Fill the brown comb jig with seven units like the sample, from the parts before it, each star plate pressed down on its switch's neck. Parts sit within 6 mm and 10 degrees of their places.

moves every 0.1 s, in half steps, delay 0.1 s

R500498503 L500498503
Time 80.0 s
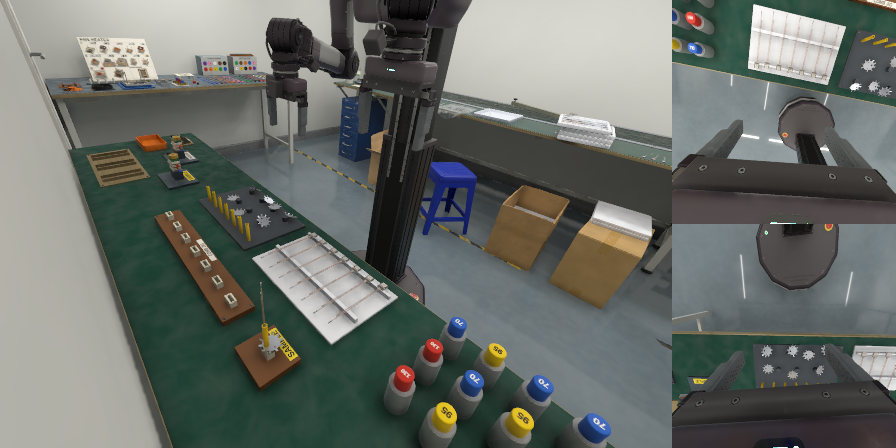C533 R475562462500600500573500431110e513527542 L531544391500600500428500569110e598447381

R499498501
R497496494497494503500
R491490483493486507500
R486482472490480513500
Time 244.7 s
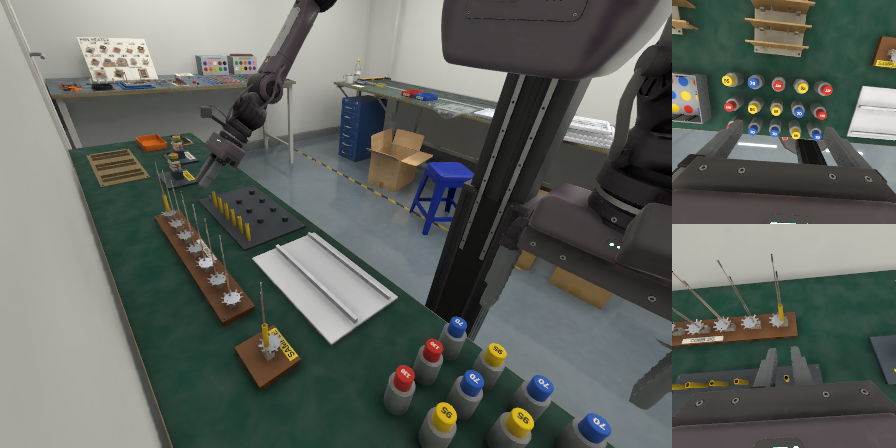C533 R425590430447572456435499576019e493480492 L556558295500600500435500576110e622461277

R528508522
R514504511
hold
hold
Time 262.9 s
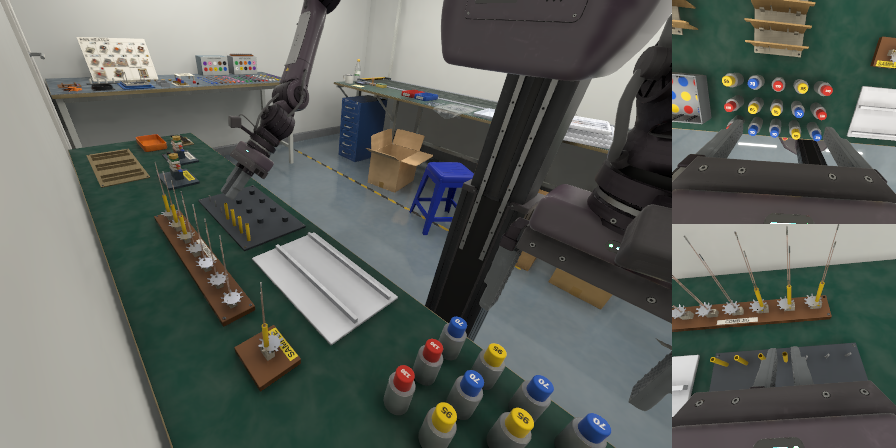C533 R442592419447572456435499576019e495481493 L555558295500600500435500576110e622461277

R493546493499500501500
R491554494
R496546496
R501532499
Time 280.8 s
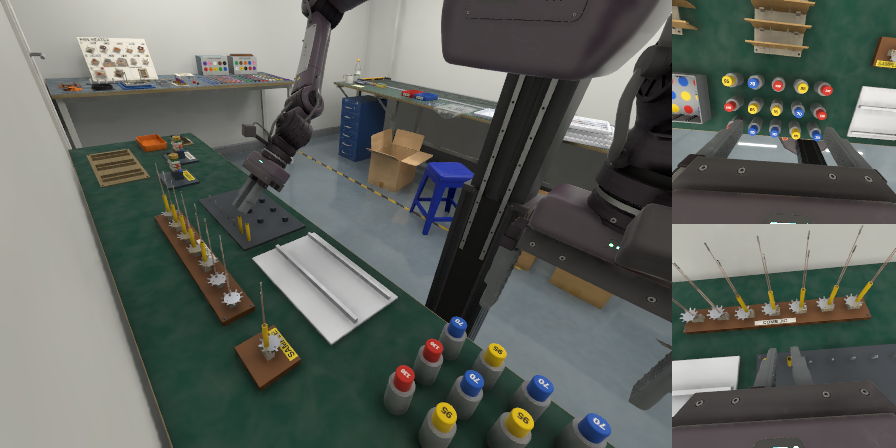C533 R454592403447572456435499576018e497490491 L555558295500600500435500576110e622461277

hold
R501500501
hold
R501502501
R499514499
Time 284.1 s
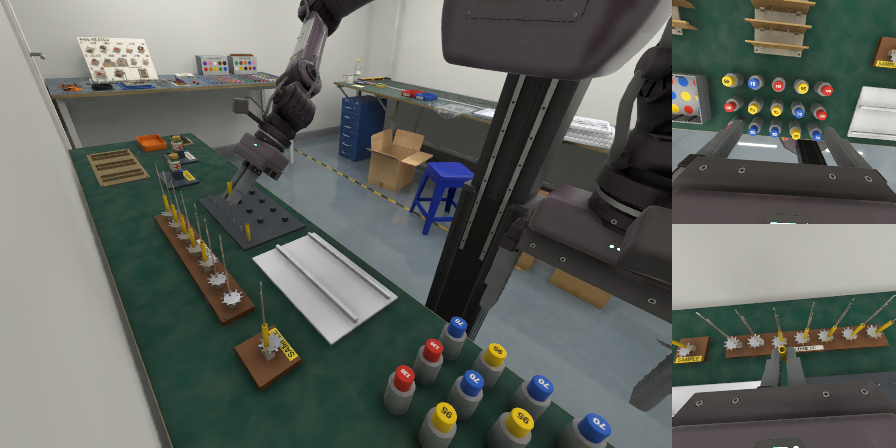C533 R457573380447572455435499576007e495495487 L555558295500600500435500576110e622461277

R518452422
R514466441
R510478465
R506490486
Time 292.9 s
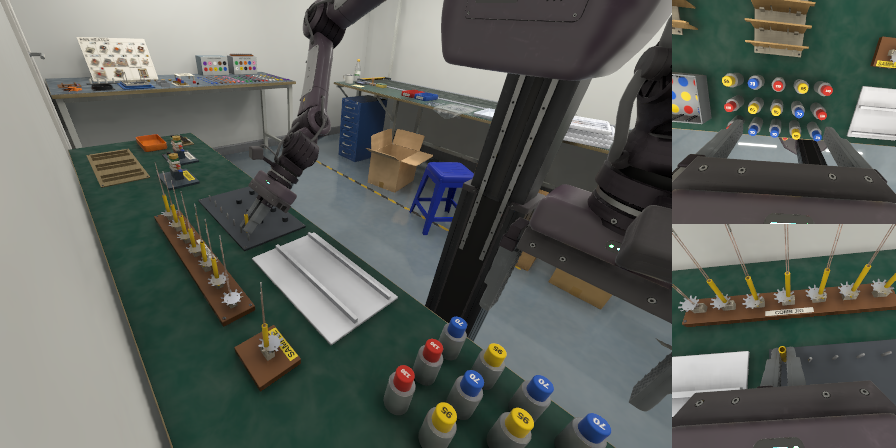C533 R458598395447572456435499576007e497499487 L555558295500600500435500576110e622461277

R519426432
R524434419
R522434415
R523438414
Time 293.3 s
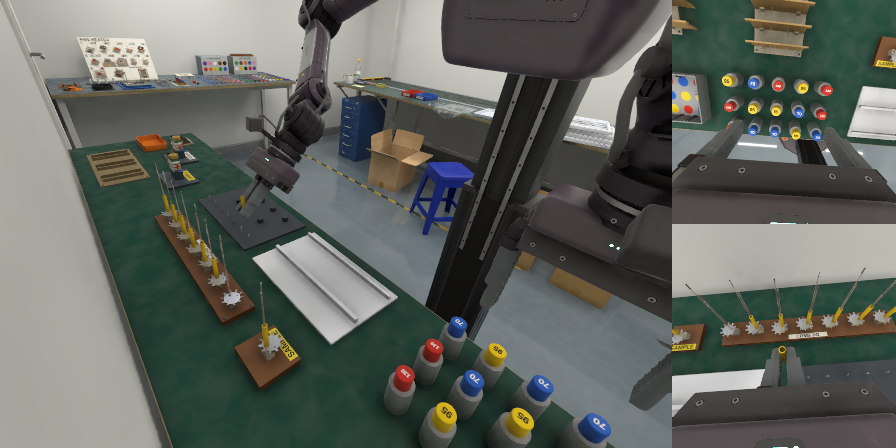C533 R461583384447572456435499576007e495498486 L555558295500600500435500576110e622461277

R525444412499500499500
R525448412
R524454419
R518466439
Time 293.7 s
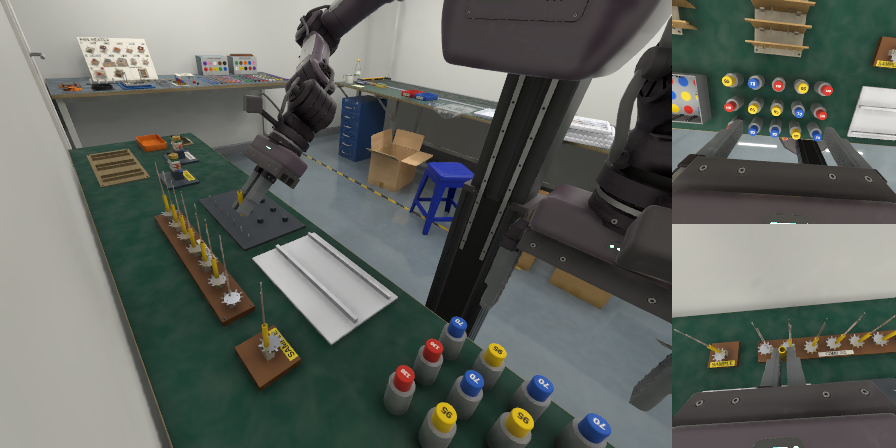C533 R467569362447572455435500576007e494509475 L555558295500600500435500576110e622461277

R512480459
R507488482
R503496497
hold
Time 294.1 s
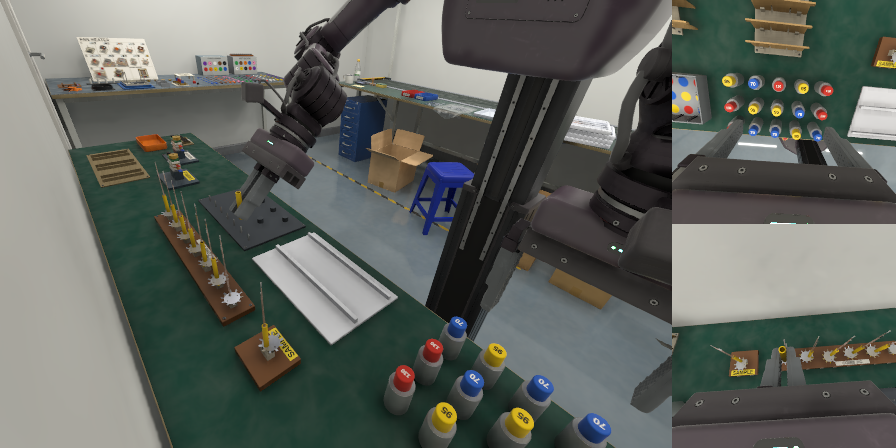C533 R470564352447572455435500576007e494516467 L556558295500600500435500576110e622461277

hold
R486500489e507514487
R470500476e507522473
R470502473e501518470
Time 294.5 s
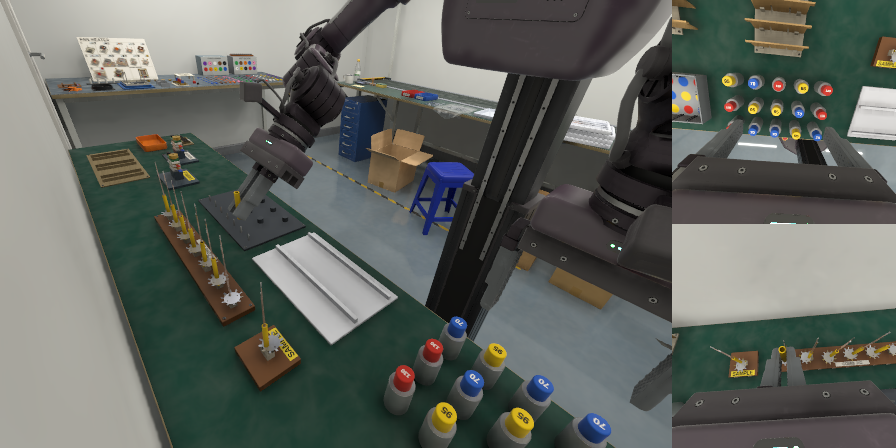C533 R469564352447572455435500576007e495517466 L556558295500600500435500576110e622461277

R476504479e498512476
R486508492
R497516500
R500518503
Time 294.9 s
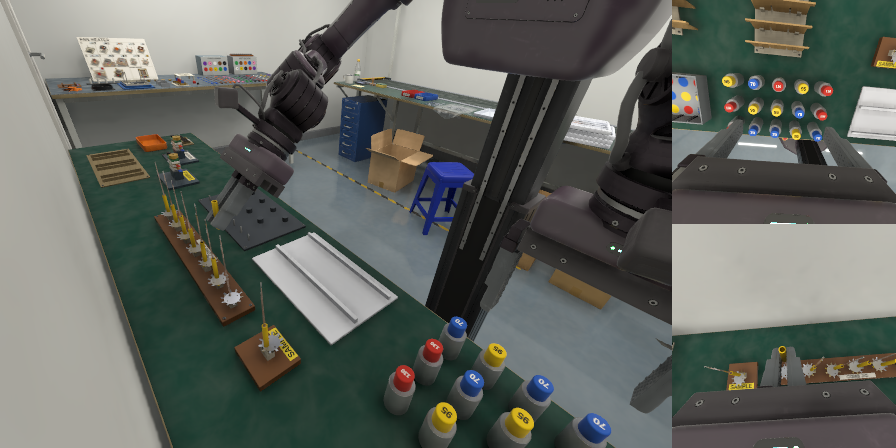C533 R463565346447572455435500576007e495519461 L555558295500600500435500576110e622461277

R500520503
R499520504
R499522507
R500526506
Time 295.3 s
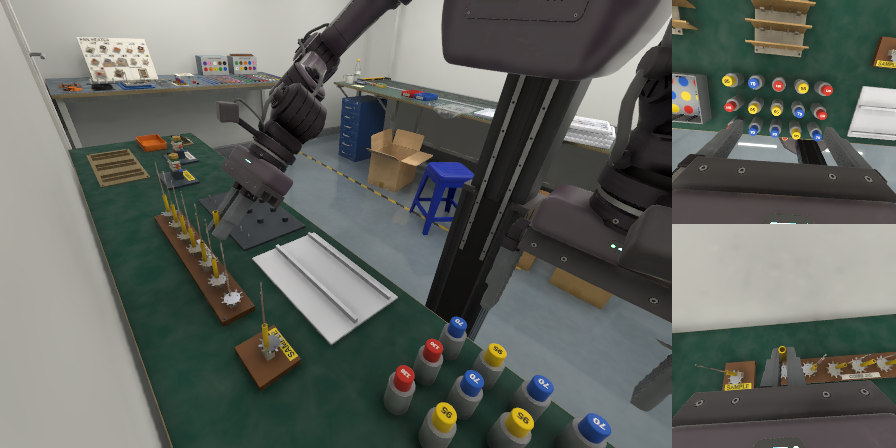C533 R462570347447572455435500576007e494519461 L556558295500600500435500576110e622461277

R501532501
R503540500
R503552500
R503564500
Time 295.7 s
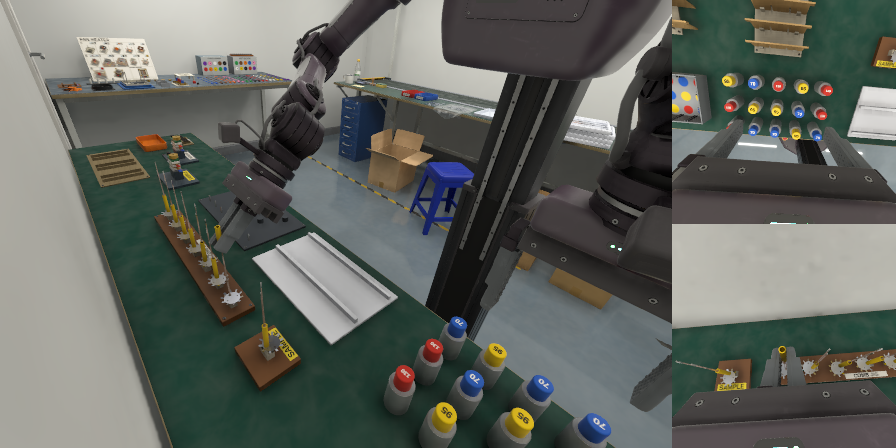C533 R462576347447572455435500576007e494519460 L556558295500600500435500576110e622461277

R503570500
R503564500
R501554501
R501540501
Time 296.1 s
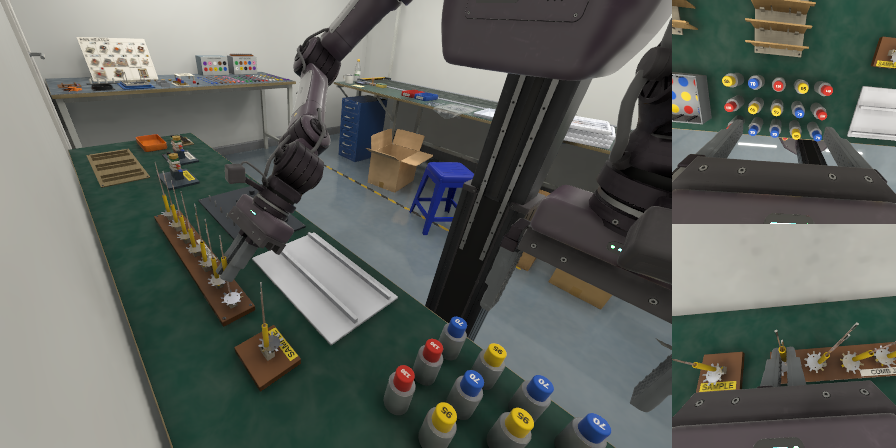C533 R462592346447572455435500576007e495521456 L556558295500600500435500576110e622461277

R501528504
R503522503
R503520503
R503520506
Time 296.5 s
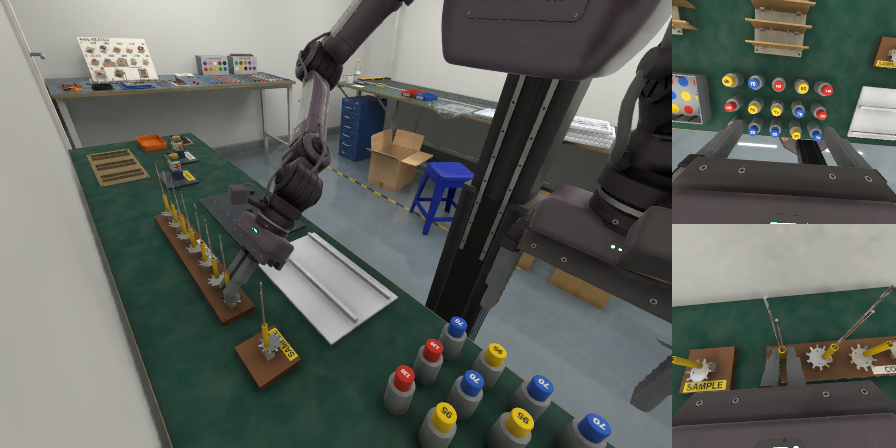C533 R462599347447572455435500576007e496523454 L556558295500600500435500576110e622461277

R506524508
R507532510
R507538510
hold
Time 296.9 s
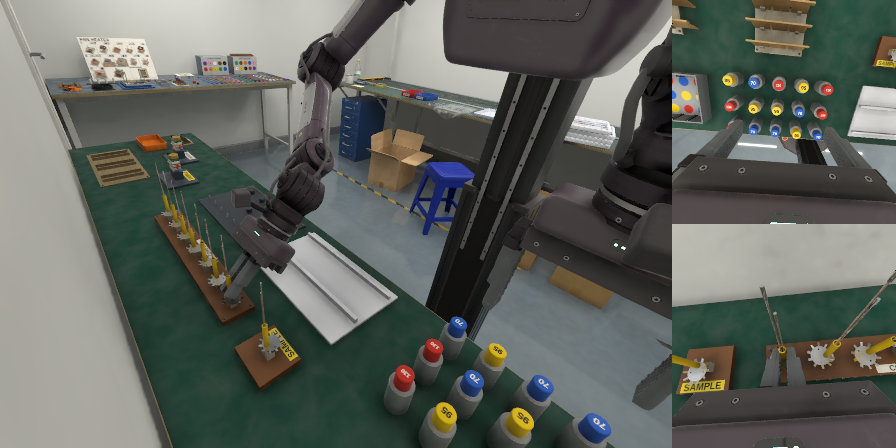C533 R462601347446571454436501577007e497523453 L556558295500600500435500576110e622461277

R506538511
hold
hold
R506528508
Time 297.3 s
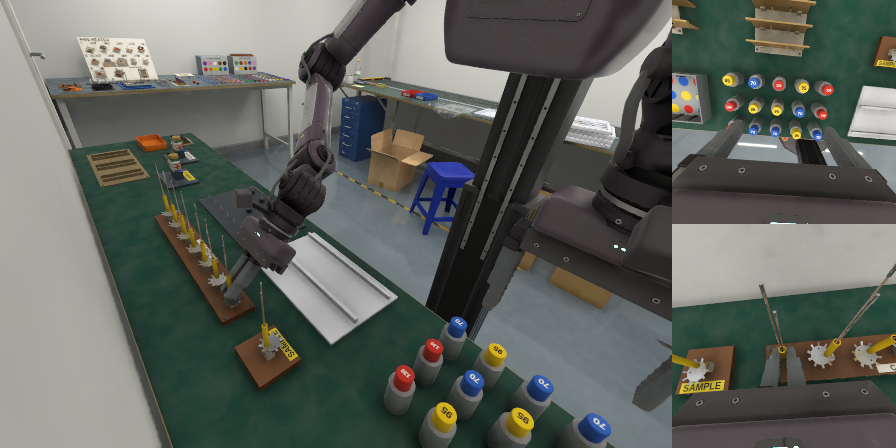C533 R462601347445569453436501577007e497524453 L556558295500600500435500576110e621461277

R504518507e508506500
R504508504
R504500504504498496511
R504498504
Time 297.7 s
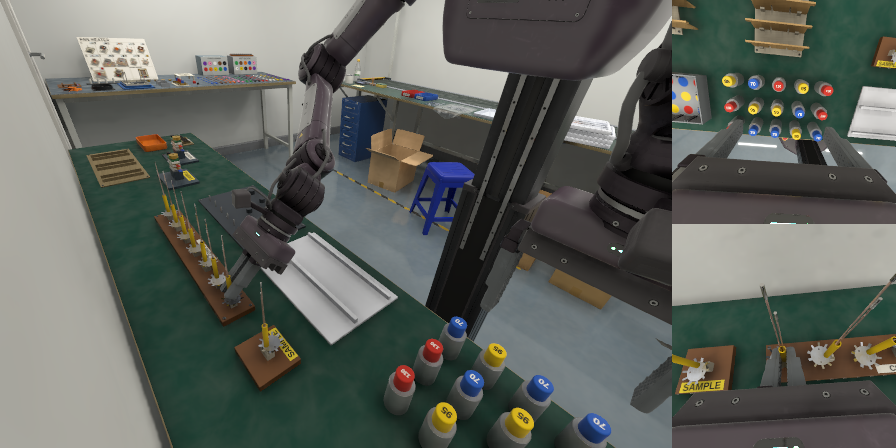C533 R462601347446571455436500576007e497524454 L556558295500600500435500576110e621461277

hold
hold
hold
hold
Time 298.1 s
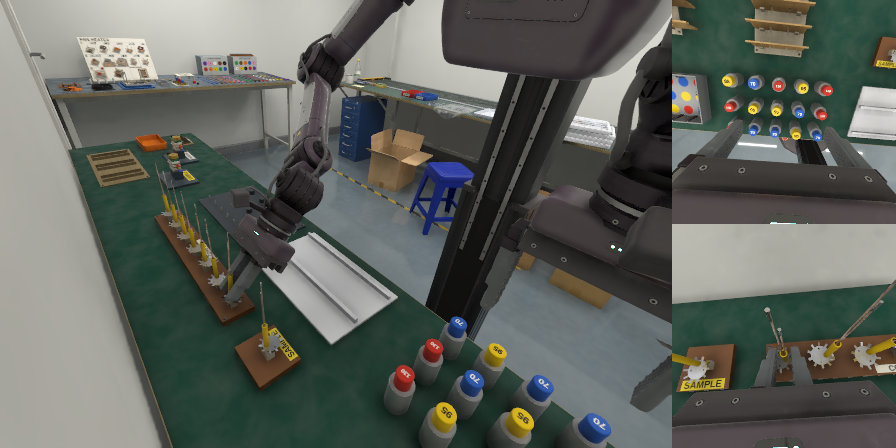C533 R463601347447572455435500576018e497524454 L556558295500600500435500576110e622461277

R503498503
R509490508
R520478517500500500540
R534460534500500500540
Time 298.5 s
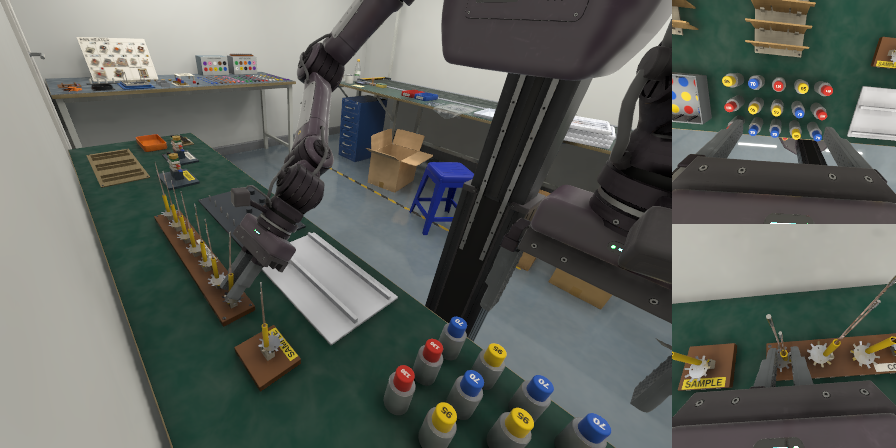C533 R464600347448572455435500576018e497523455 L556558295500600500435500576110e622461277

R547446549499500501540
R551446562499502501540
R551448568500502500540
R550450569500500500532
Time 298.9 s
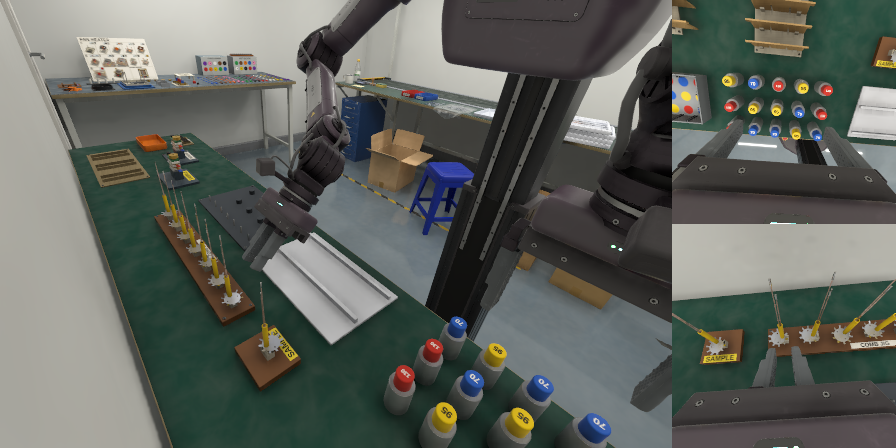C533 R473590357447572455435500576028e496517466 L556558295500600500435500576110e622461277

R546454565
R533466549
R521480532
R511490514
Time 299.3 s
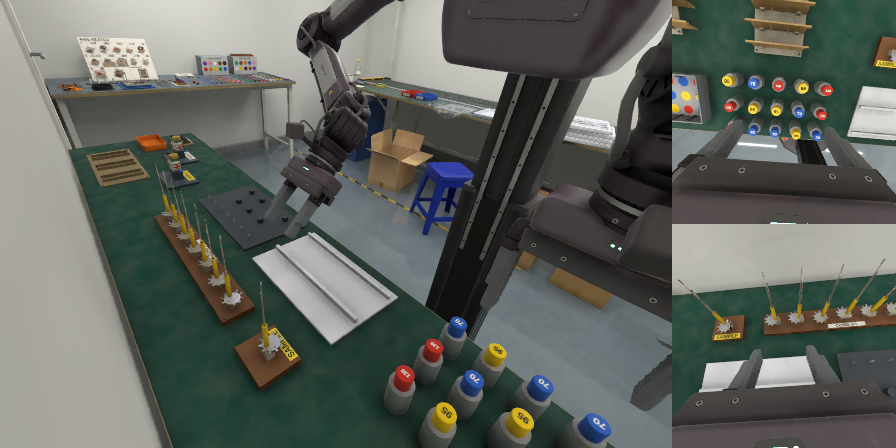C533 R482580371447572455435501576060e495508477 L556558295500600500435500576110e622461277

R504498504
hold
hold
R487502501500496500496
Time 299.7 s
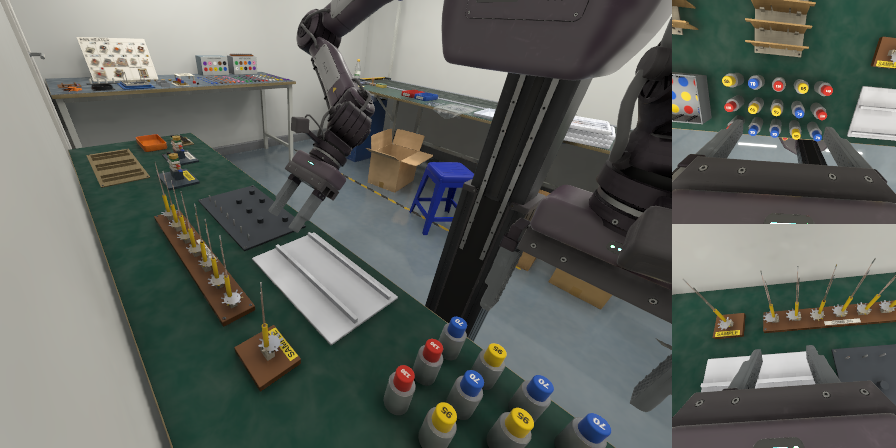C533 R483579373447572455435500576060e495507478 L555558295500600500435500576110e622461277

R469508503500490500500
R442516507500482500500
R421524512500476500500
R410526515501472499496
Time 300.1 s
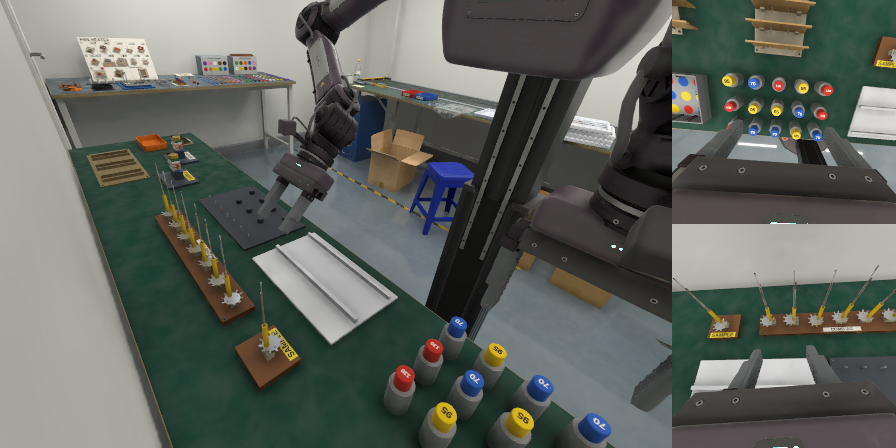C533 R478580373450572452431500572060e493502480 L556558295500600500435500576110e622461277

R408528513501472499496
R414534502500476500496
R426540492500482500496
R450540482500490500497
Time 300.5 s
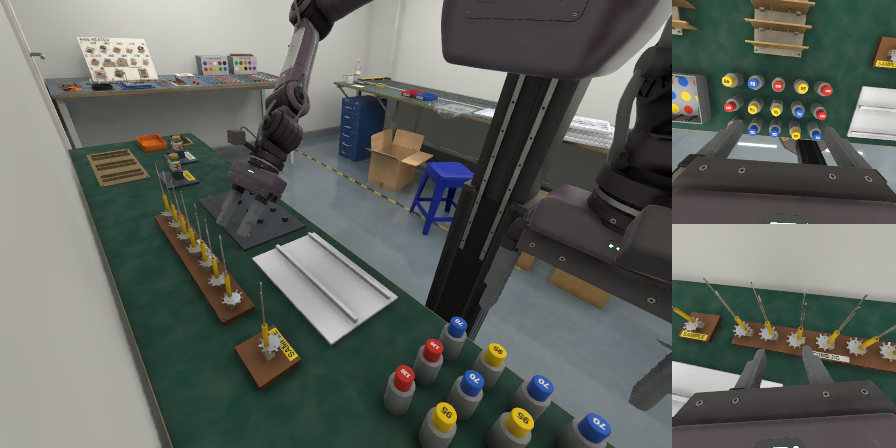C533 R458587375460572443418500557049e490498480 L555558295500600500435500576110e622461277

R472538478
R486534480
R493528484
R493524487
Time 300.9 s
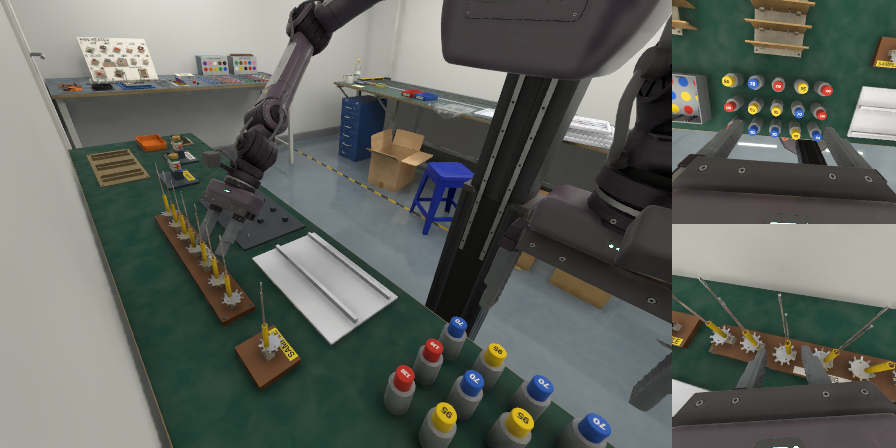C533 R447597370464572441414500552046e489505473 L555558295500600500435500576110e622461277

R496520490
R500512494
hold
hold
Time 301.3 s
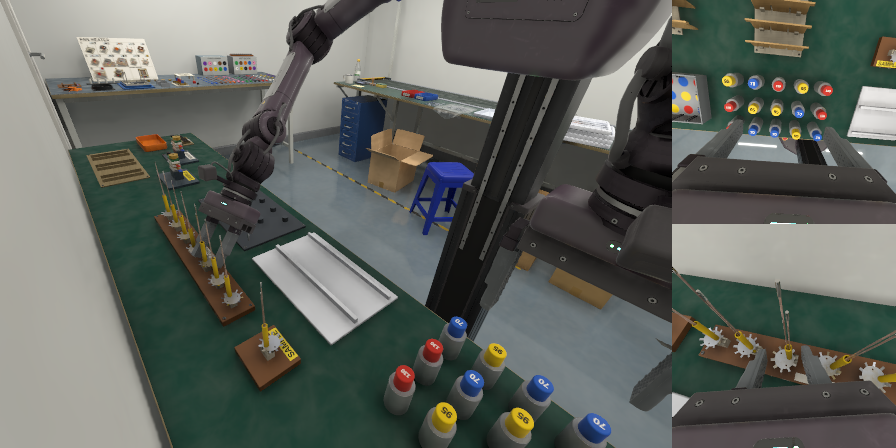C533 R446602368464572441414500552046e490508470 L555558295500600500435500576110e622461277

R501498501500500500496
hold
hold
hold
R501498501500500500496
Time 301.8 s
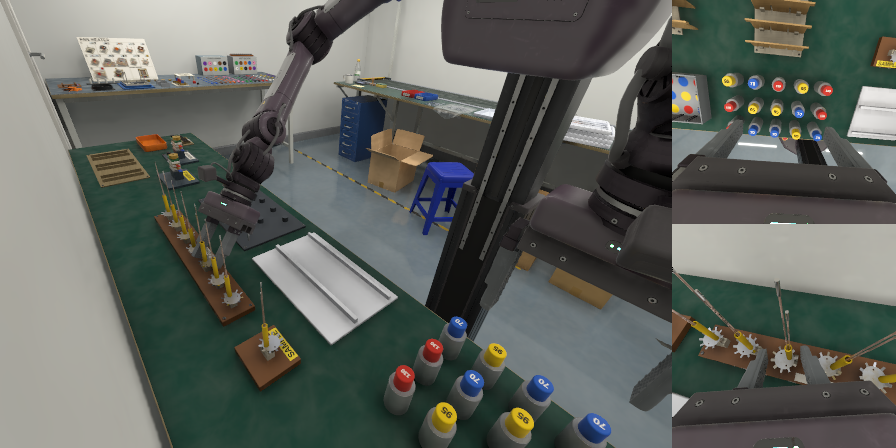C533 R446602368464572441414500552042e490508469 L555558295500600500435500576110e622461277

R501498501500500500496
R503498500500500500496
R503498500500500500496
R501498501500500500496
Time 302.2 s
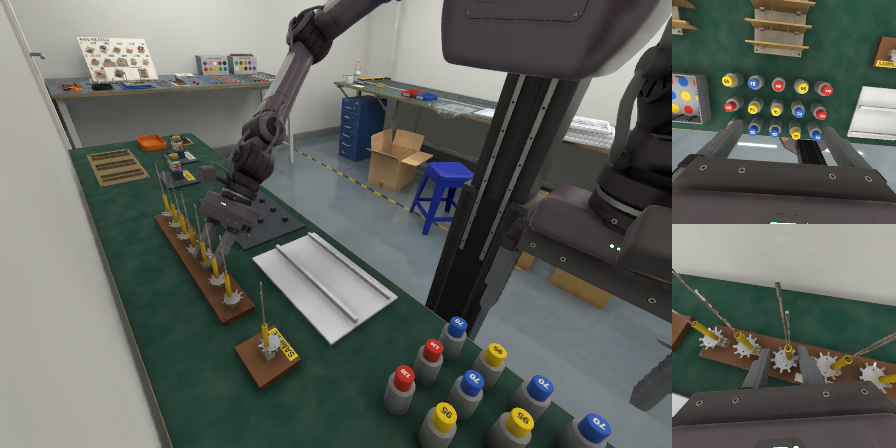C533 R446602368464572441415500552037e490508469 L555558295500600500435500576110e622461277

R501498501
R501498501499500501496
hold
R501498501500500500500
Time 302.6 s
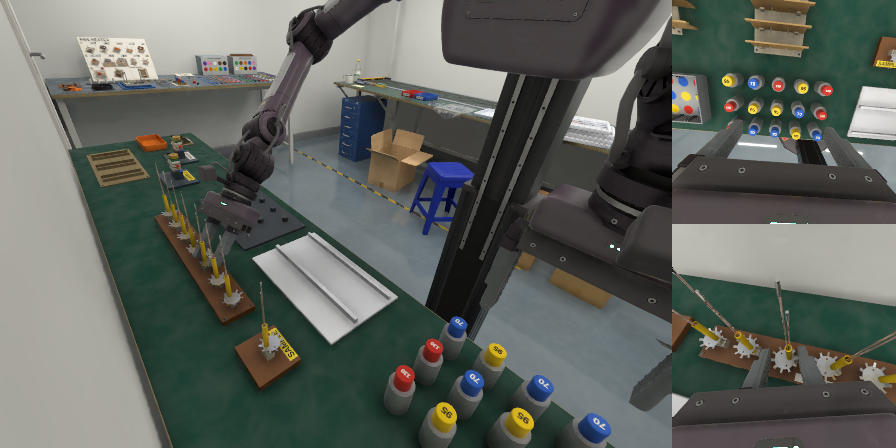C533 R446602368464572441415500552036e490508470 L555558295500600500435500576110e622461277

hold
hold
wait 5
R500498500500508500500
R500498500500516500500
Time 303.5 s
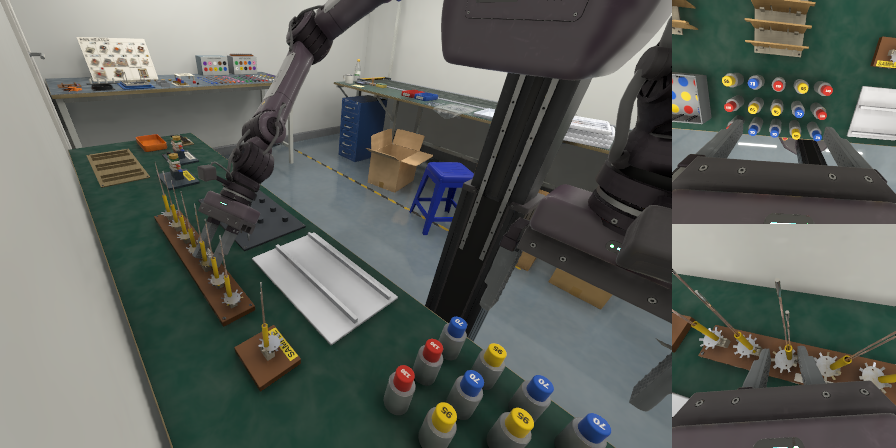C533 R446602368464572441415500552036e490508470 L555558295500600500435500576110e622461277

R500498500500520500500
R500498500499522501500
R500498500499522501500
R500498500500520500500
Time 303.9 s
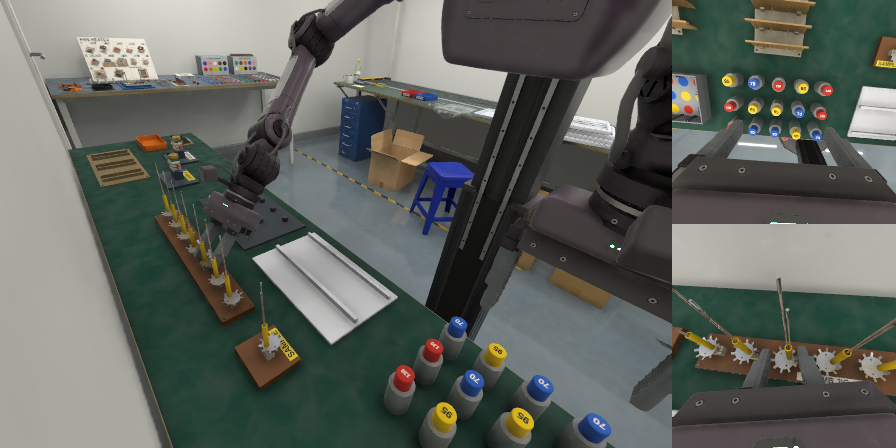C533 R445602368456572447423500564036e491510469 L556558295500600500435500576110e622461277

R500498500500514500500
R501498501
hold
R501498501
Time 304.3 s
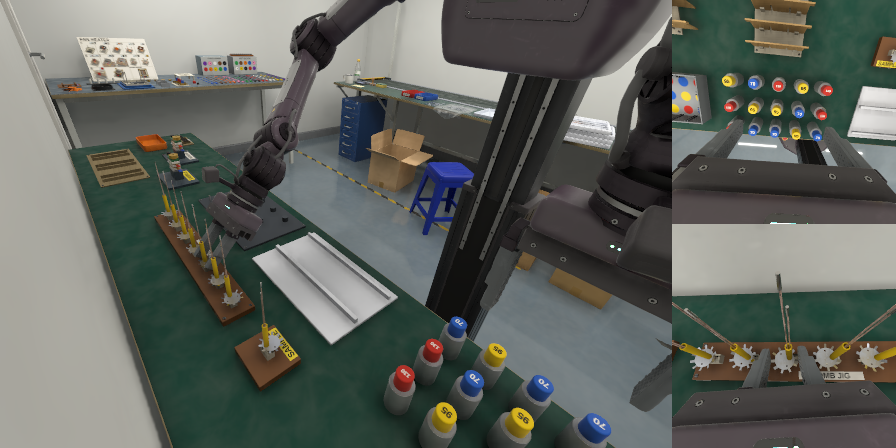C533 R445602368451572451429500571037e492512468 L556558295500600500435500576110e622461277

R501498501500500500490
hold
hold
hold
R501498501500502500500
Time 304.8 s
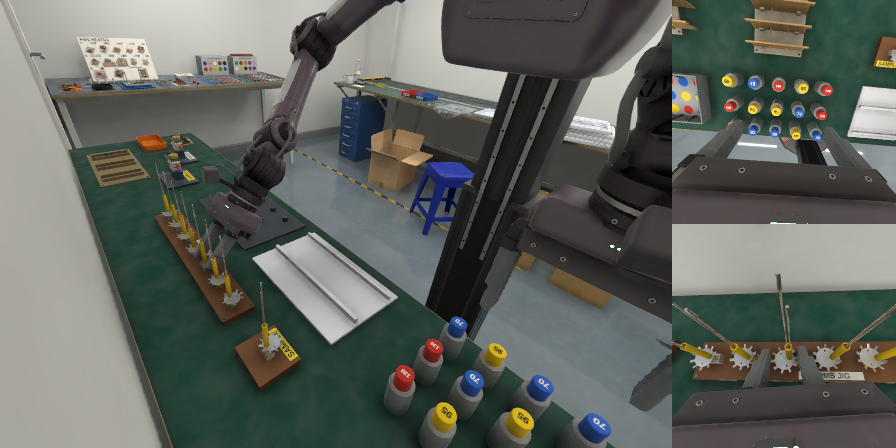C533 R445602368451572451429500571036e492512468 L555558295500600500435500576110e622461277

R500498500500508500500
R500498500500516500500
R500498500500520500500
R500498500500518500500
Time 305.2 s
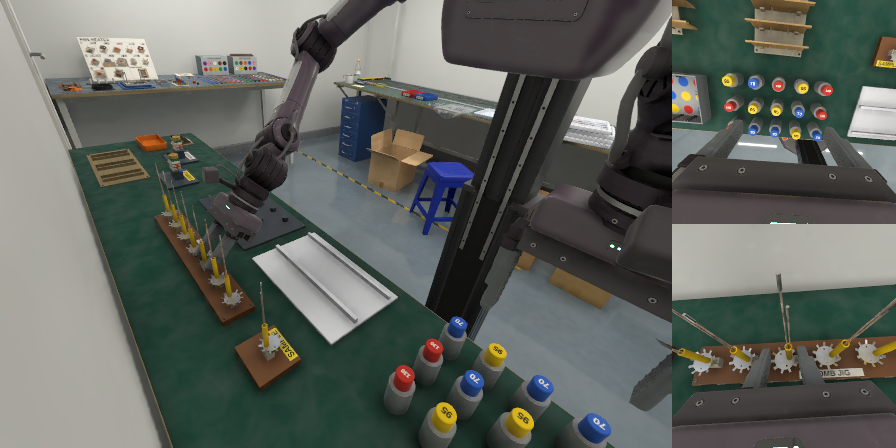C533 R445602367448572454433500574036e492513467 L556558295500600500435500576110e622461277

R500498500499512501500
R501498501
hold
hold
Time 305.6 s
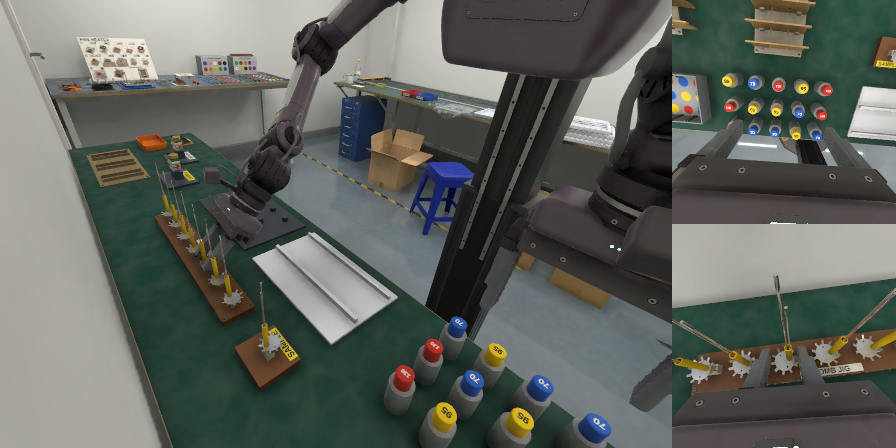C533 R445602367444572458440500580036e493515466 L555558295500600500435500576110e622461277

hold
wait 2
R504498501
hold
hold
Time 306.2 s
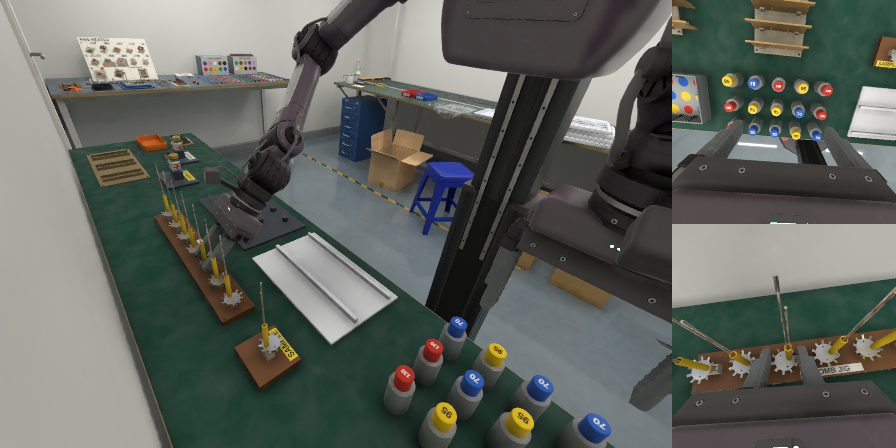C533 R445602367444572458440500580036e493515466 L555558295500600500435500576110e622461277

R504498501500502500510
R504498501500502500507
hold
hold
hold
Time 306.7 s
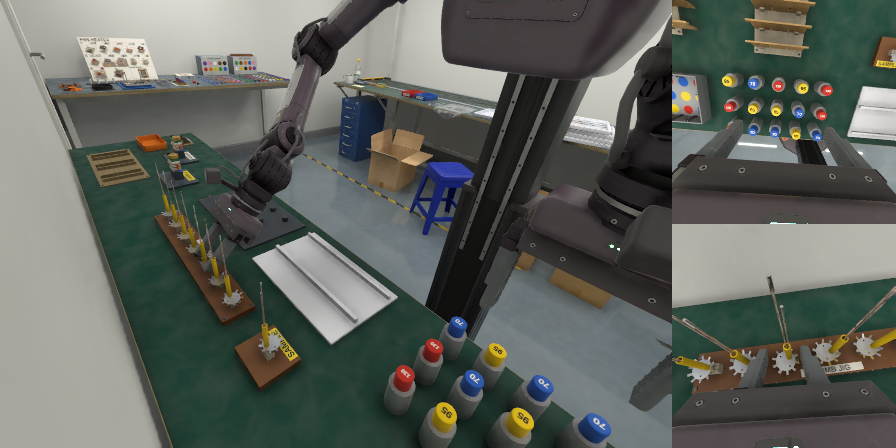C533 R445602367444572458440500580046e493515466 L555558295500600500435500576110e622461277

hold
R500502503503504494500
R501504504510510484500
R504504504513514479500
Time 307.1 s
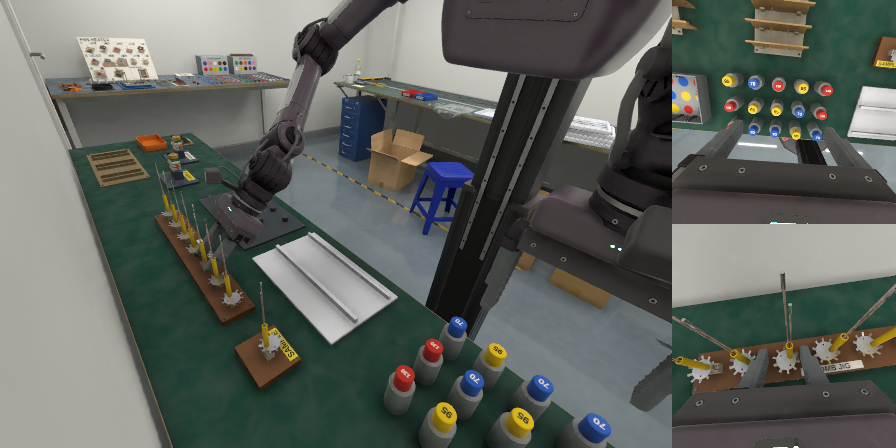C533 R445602368444572459441500580043e493515466 L556558295500600500435500576110e622461277

R504504504514516477500
R504502504513512482500
hold
hold
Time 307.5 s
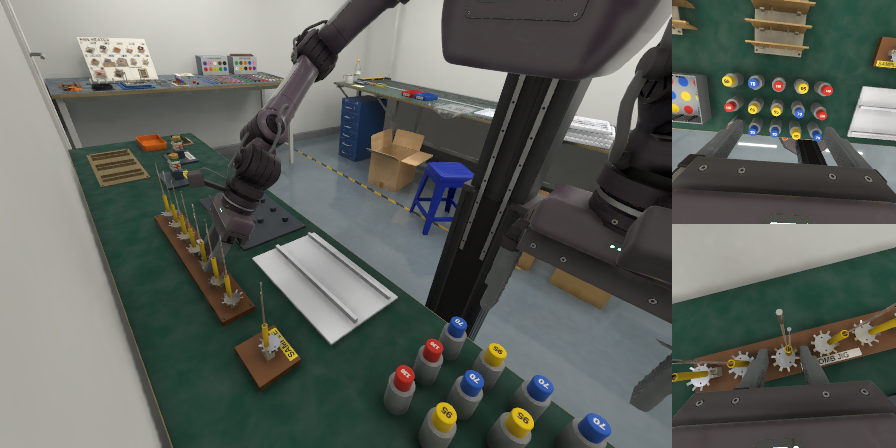C533 R446603368453583472449500586043e493517461 L556558295500600500435500576110e622461277

hold
R501498501500500500483
hold
hold
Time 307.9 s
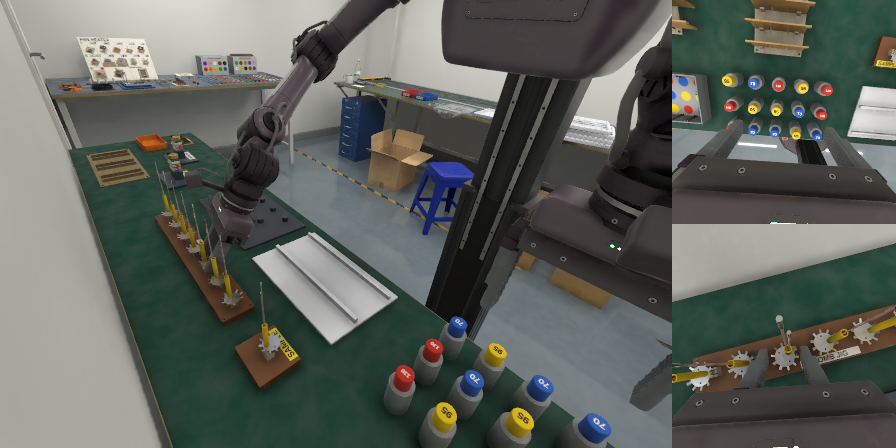C533 R446603368454585474450500587043e493517461 L556558295500600500435500576110e622461277

hold
hold
hold
R501498501500502500500
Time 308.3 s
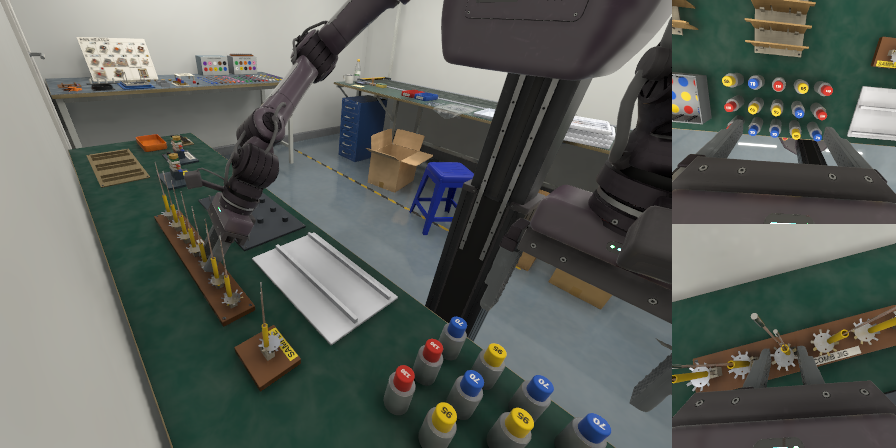C533 R446603368454585474450500587036e493517461 L555558295500600500435500576110e622461277

R501498501500508500500
R501498501500512500500
R501500501500512500500
R501500501500510500500
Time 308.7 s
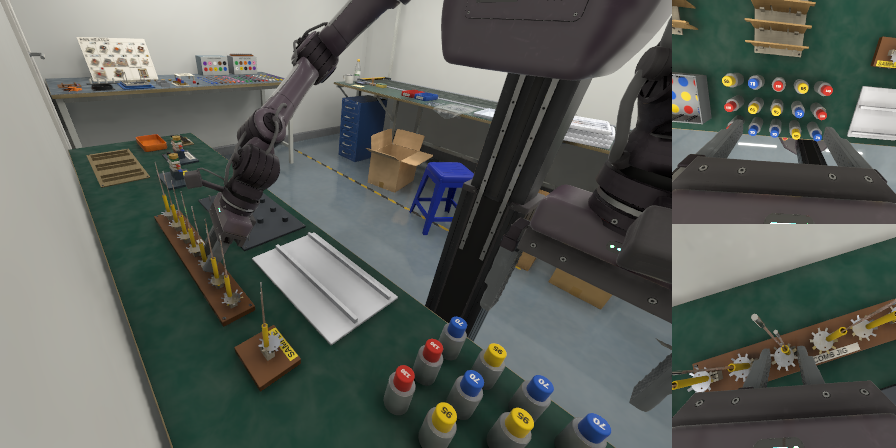C533 R446603368453585476455500589036e494518460 L556558295500600500435500576110e622461277

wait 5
R500500503
hold
hold
R500498503497504497500
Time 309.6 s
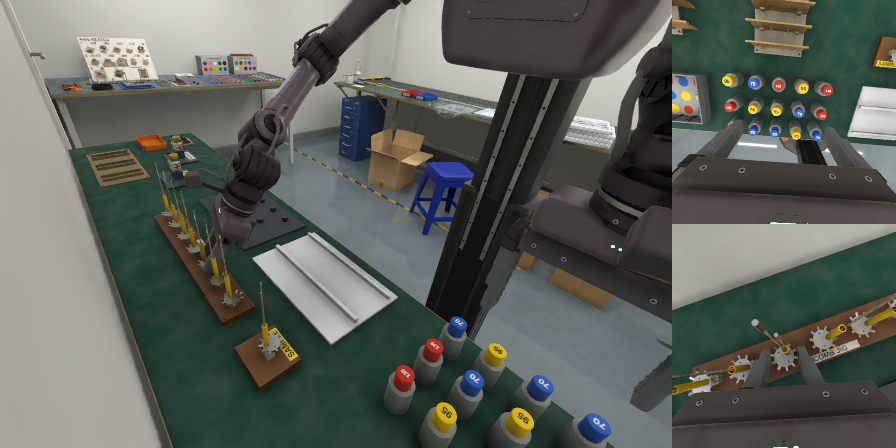C533 R446603368452585478458500591036e494519459 L556558295500600500435500576110e622461277

R499498504491506494500
R499498504491508494500
R497496506493508493500
R496492504
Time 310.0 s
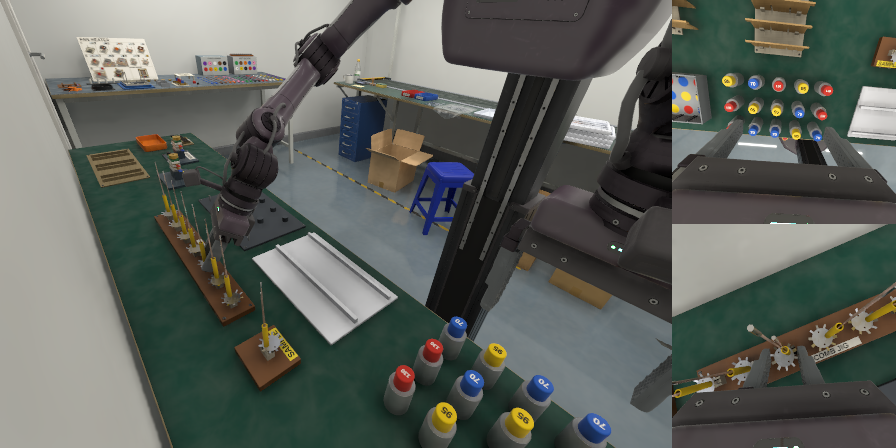C533 R445603368455586476462506592036e495519460 L556558295500600500435500576110e622461277

R496486504
hold
R497486503
hold
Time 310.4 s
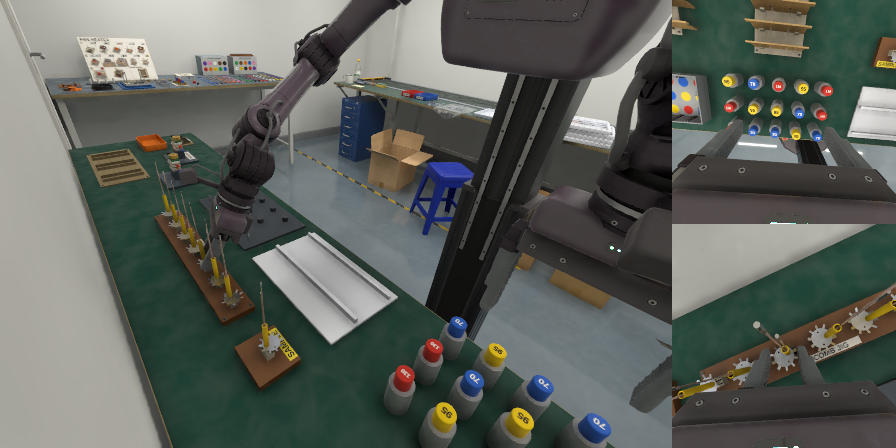C533 R445603369457587475463508592036e495519461 L555558295500600500435500576110e622461277

hold
R497486503
R496484501
R496484501
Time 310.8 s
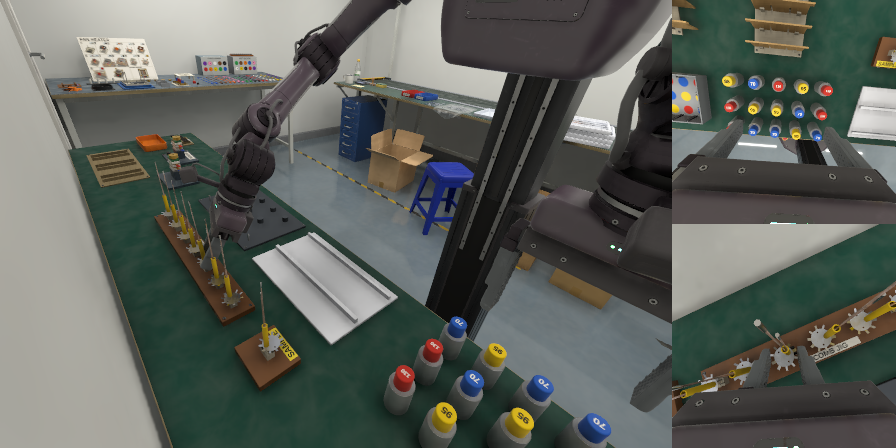C533 R445602369456586475463508592036e495519461 L555558295500600500435500576110e622461277

R496484501
hold
R497488503
hold
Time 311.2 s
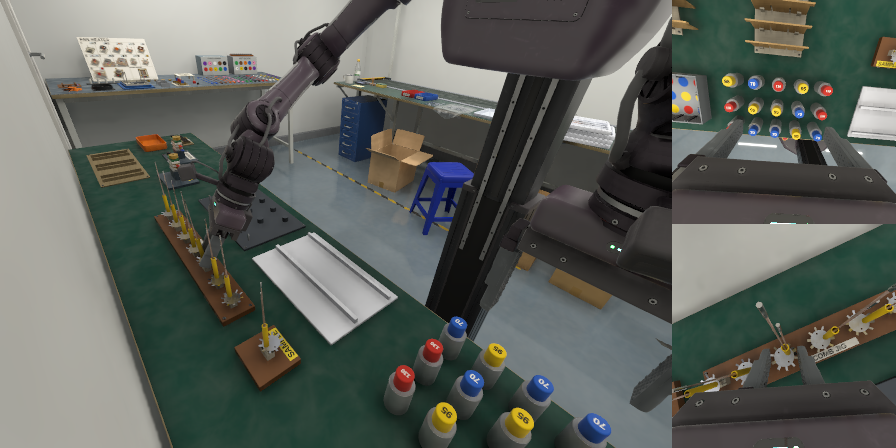C533 R445601369456586475463508593036e495519461 L555558295500600500435500576110e622461277

hold
R500496503500496503500
R503502503500492503500
R503506503499494501500
R503510503
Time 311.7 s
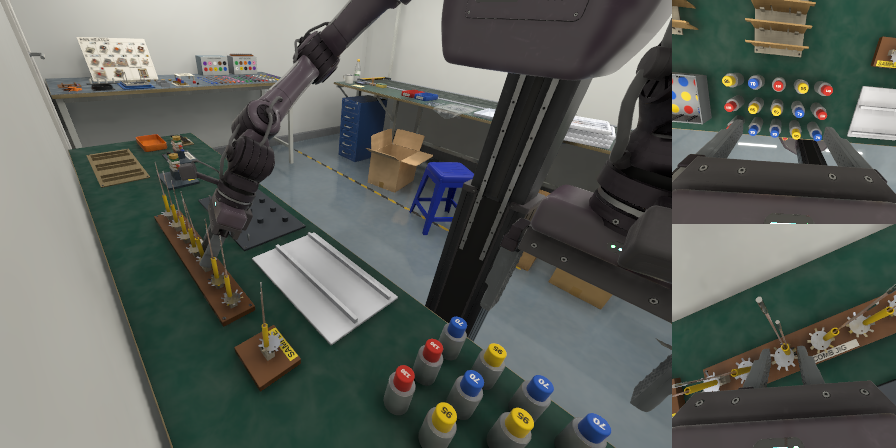C533 R445601369456586473460508591036e494518462 L556558295500600500435500576110e622461277

R499508507496502496500
R494500509493504493500
R494494509
R493490507
